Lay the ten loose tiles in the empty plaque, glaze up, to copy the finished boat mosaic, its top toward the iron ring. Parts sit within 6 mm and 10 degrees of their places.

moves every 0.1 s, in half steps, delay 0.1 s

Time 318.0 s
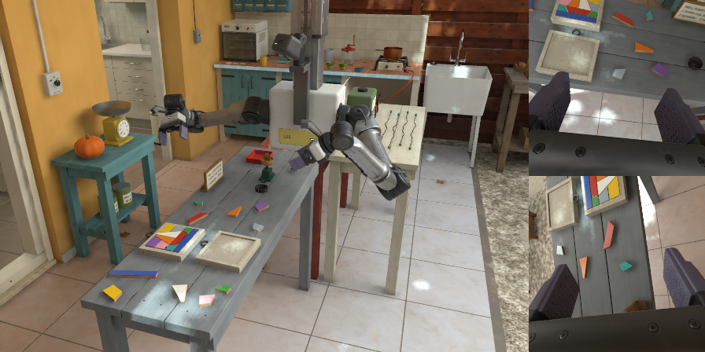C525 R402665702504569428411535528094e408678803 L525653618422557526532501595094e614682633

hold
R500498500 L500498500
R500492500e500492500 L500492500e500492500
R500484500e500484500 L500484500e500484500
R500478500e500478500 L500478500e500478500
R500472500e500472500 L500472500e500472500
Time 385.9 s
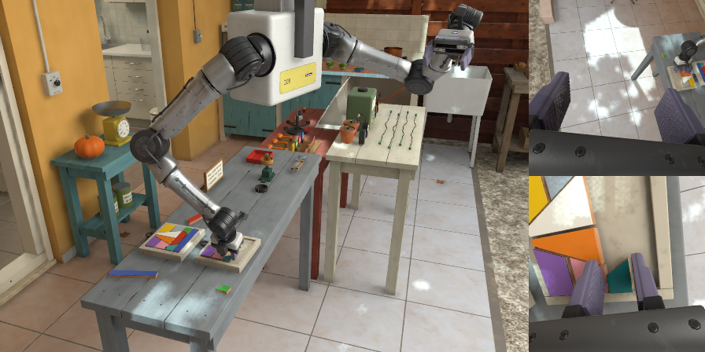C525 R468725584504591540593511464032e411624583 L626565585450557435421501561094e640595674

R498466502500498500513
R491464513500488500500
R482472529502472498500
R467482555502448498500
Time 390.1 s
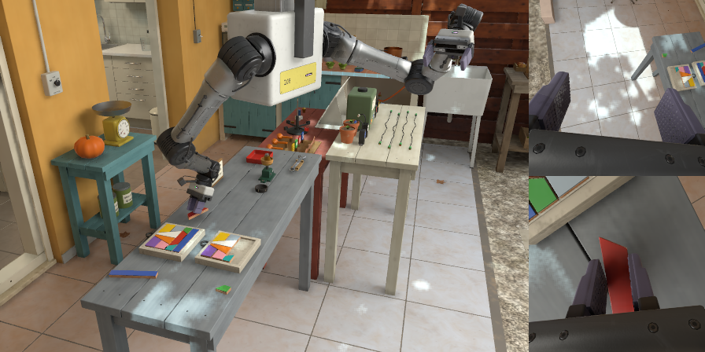C525 R426722656467587462424500565027e425636610 L626565585450557435421501561094e640595674

R525470464500552500500e472484454
R534484450500574500500e474484446
R542494443500582500500e475482448
R544498443500584500500
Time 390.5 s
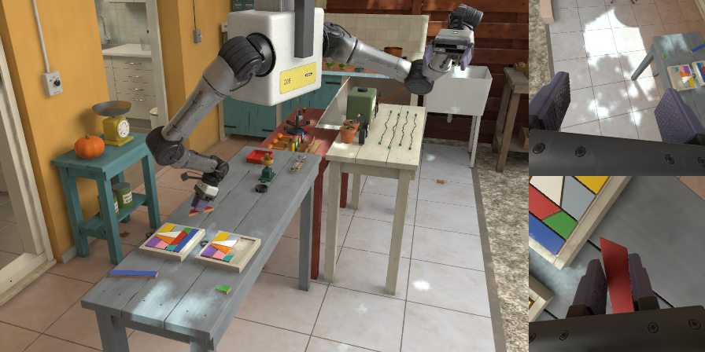C525 R432717647454587480459499591027e418632600 L626565585450557435421501561094e640595674

R545500446500584500500
R547502446498584500500
R547500446498584500500
R549500446500584500500
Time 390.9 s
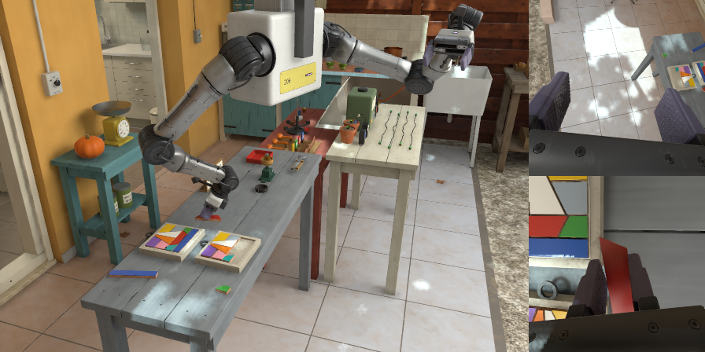C525 R442716636451587511522500598027e413627592 L626565585450557435421501561094e640595674

R552500443500584500500
R554500443500584500500
R554500441500584500500
R556502442500584500500e489486492
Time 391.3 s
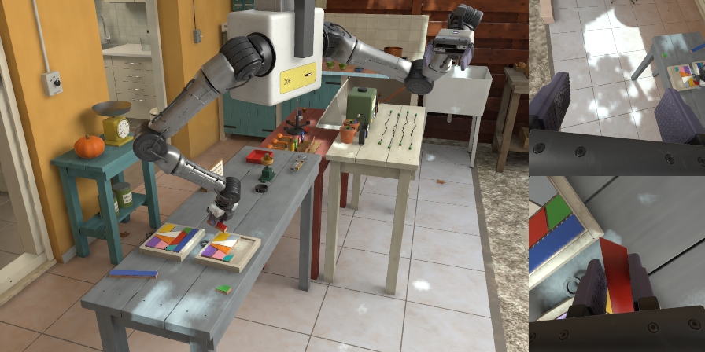C525 R453716623467586538576500565027e410623587 L626565585450557435421501561094e640595674

R559500440500584498500
R557500438500584498500
R557500436500584500500
R555502437500582500500
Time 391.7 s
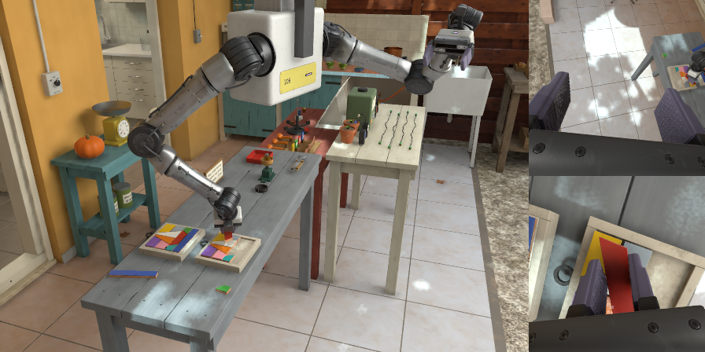C525 R466716609497586550600500506027e408620587 L626565585450557435421501561094e640595674

R544500450498564500500
R529500465498544500500
R516500483500522500500
R503502494500506500500
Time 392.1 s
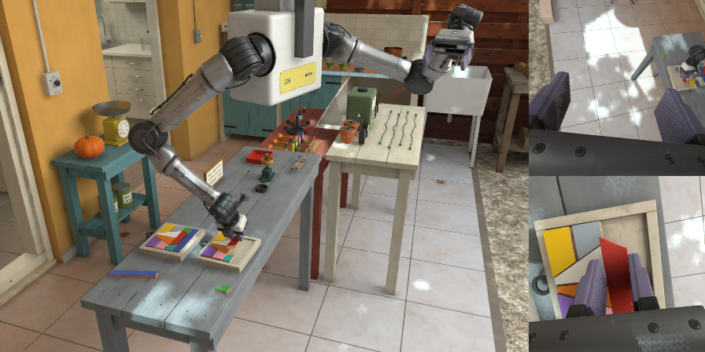C525 R474716599518587547593500464027e408621593 L626565585450557435421501561094e640595674

hold
R500500502
hold
hold
R500514500504500511500
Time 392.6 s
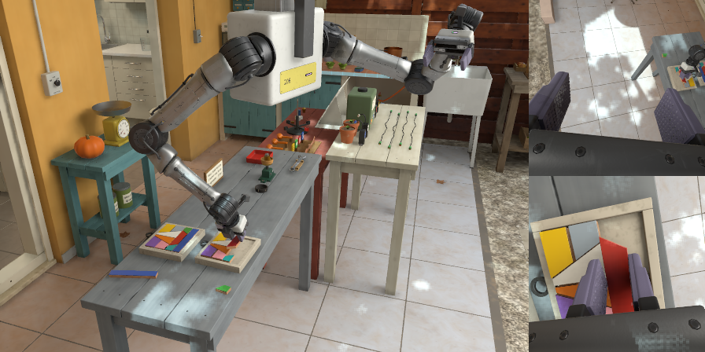C525 R474717599519587546593500463027e408621594 L626565585450557435421501561094e640595674

R502528500506498520500
R506530499505498515500
R502524500504500509500
R498516500
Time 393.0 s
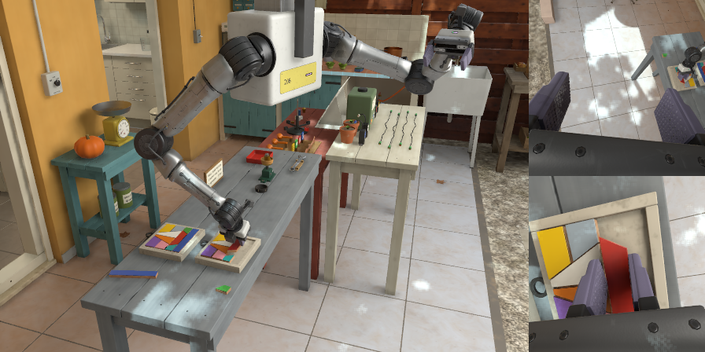C525 R475721599510586549593510464027e412626593 L626565585450557435421501561094e640595674

R498512498
R494508497
R493504497500500500510
R494500497500500500506
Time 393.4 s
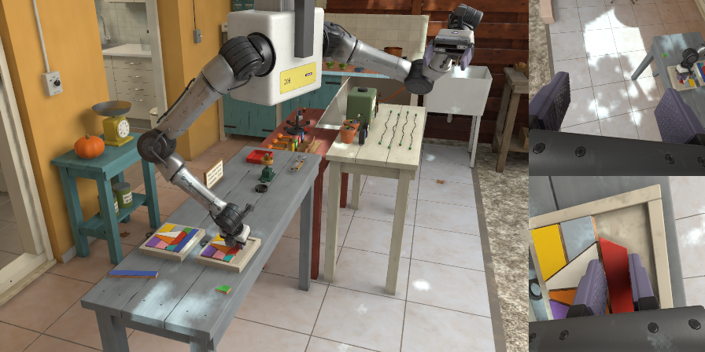C525 R474724599509586550593512464027e414627593 L626565585450557435421501561094e640595674

R498500498
hold
hold
hold
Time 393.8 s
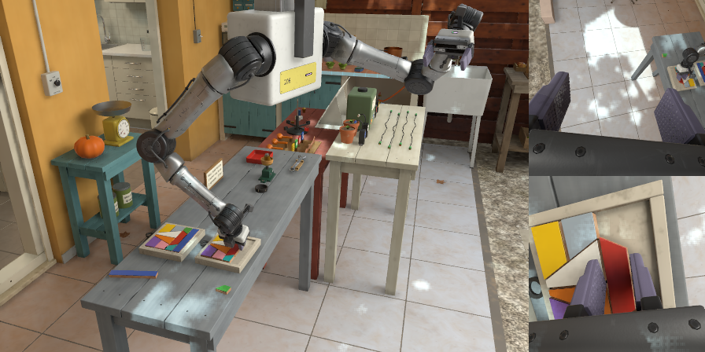C525 R474724599509586551593512464033e414627592 L626565585450557435421501561094e640595674

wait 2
R500482500
R498466498498498500513
R494464487498488498500
R493472472500472498500
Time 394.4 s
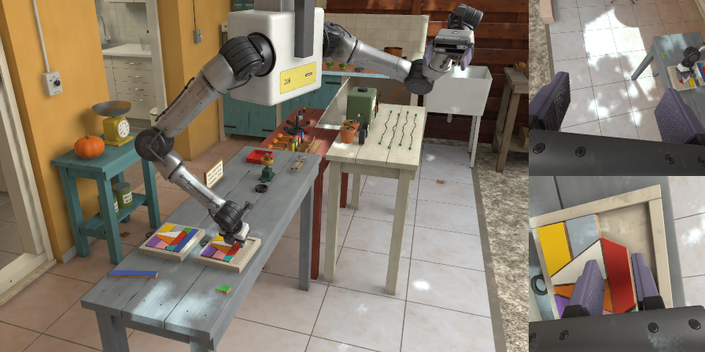C525 R473721598509586550593511465033e412625592 L626565585450557435421501561094e640595674

R491480443501450496500
R484488417499430494500
R478496404499420494500
R478500404501420494500
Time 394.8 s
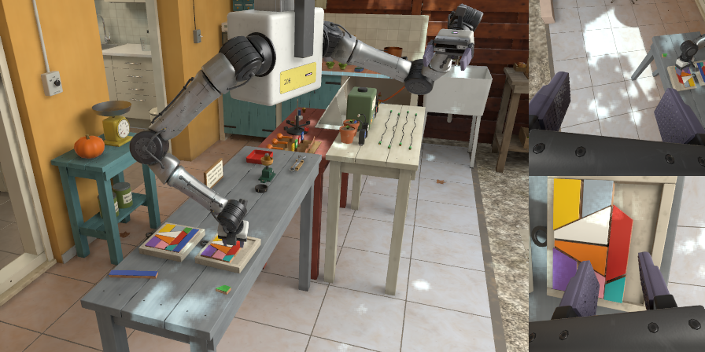C525 R471716587494587550600508499046e412624576 L626565585450557435421501561094e640595674

R480500402503420494500
R481500400503418494500
R481502399503418496500
R482506403505422497500
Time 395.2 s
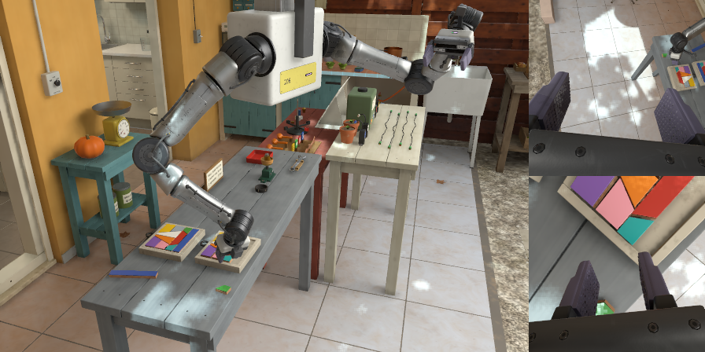C525 R466716566470587539582503557046e419622555 L626565585450557435421501561094e640595674

R487506420505438497500
R490506445502458498500
R495504475500478500500
hold
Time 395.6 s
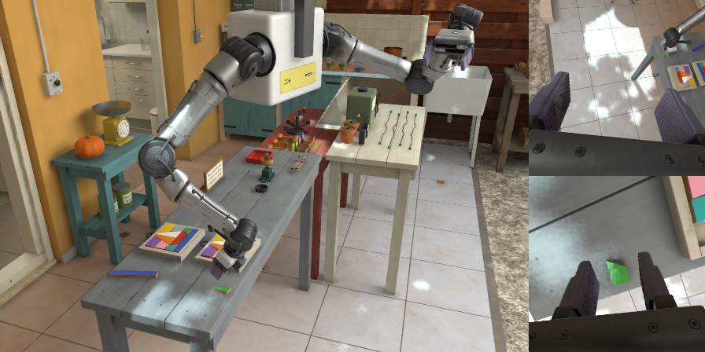C525 R463717548456587524548500588046e425620545 L626565585450557435421501561094e640595674

R500500500500500500500
hold
hold
R500522500500498500500
R502544500500496500500
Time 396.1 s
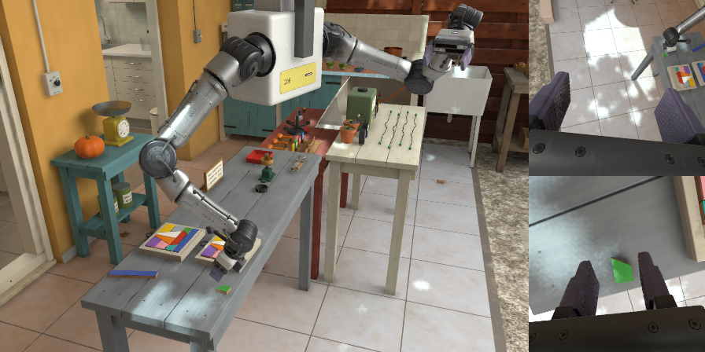C525 R463718547455587523545500589046e425620545 L626565585450557435421501561094e640595674

R503550505
R502542502500498500460
R498530500500498500460
R500520498500500500460
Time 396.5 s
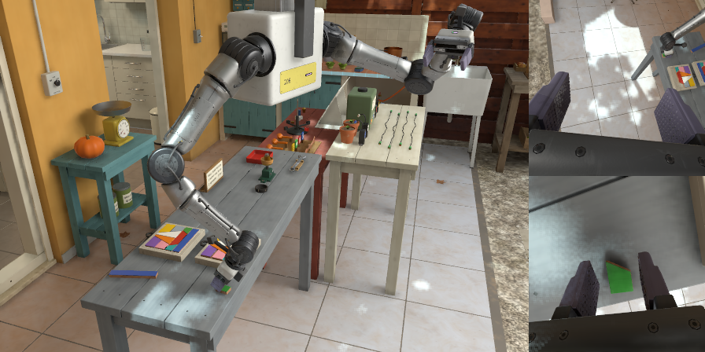C525 R463728548455586522543500590046e430627548 L626565585450557435421501561094e640595674

hold
R500502500500500500461
hold
hold
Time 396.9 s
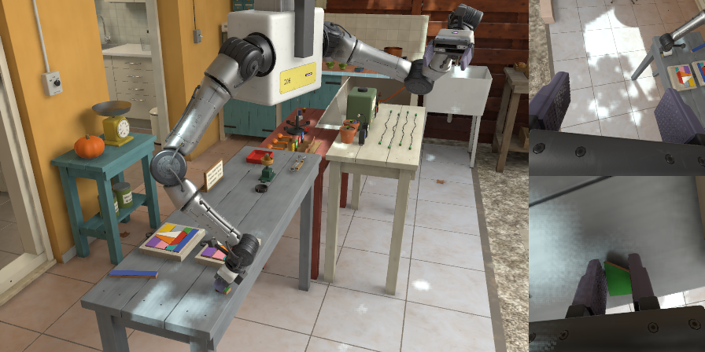C525 R463729547455586522543500590027e431628549 L626565585450557435421501561094e640595674

hold
R500500500
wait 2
R500472500
R500446502500498500500
R500442510498488500500
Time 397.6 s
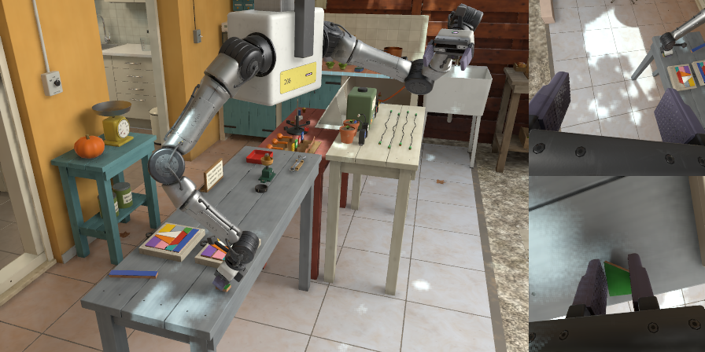C525 R463725548455586522543500590026e430627548 L626565585450557435421501561094e640595674

R504454531500476500500
R511472559502454500500
R515484580502434500500
R519494593500426500500
